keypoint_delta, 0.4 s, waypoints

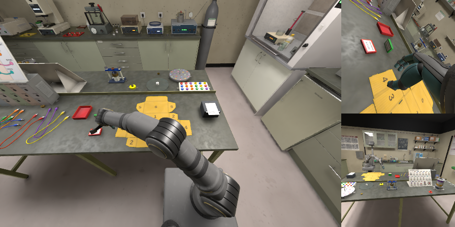R -342 554 382, -3 100 4, -54 -5 84, 40, tips 13 13 104, 20 66 106, 5 65 105. Base. Head 0 50. Camera 687, 0 77 64, 100 0 0

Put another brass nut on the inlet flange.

R500500500497500504502500497t500499500i500501500m500501500 B498584501 E503500
